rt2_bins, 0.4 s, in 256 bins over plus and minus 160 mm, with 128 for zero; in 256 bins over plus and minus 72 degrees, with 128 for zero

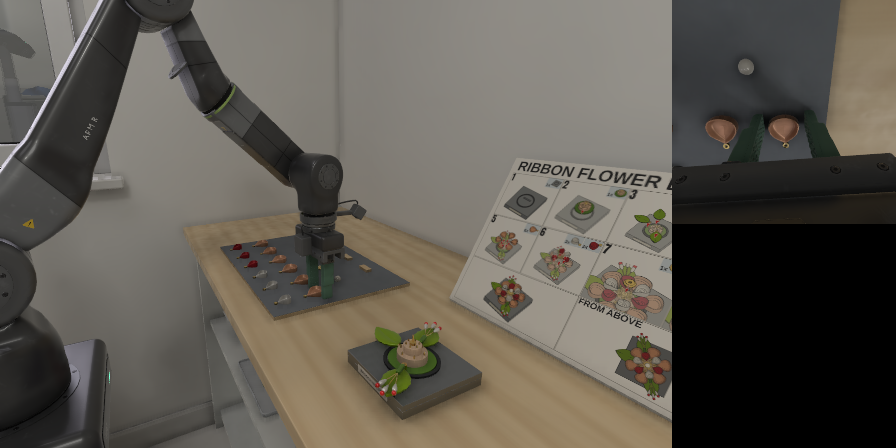R 549 41 21, 0 0 -100, 7 -100 0, 43. Base. Camera 247 -601 346, 45 85 -27, 88 -47 -1

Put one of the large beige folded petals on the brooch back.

0 128 128 128 128 128 128 170 128 128 128
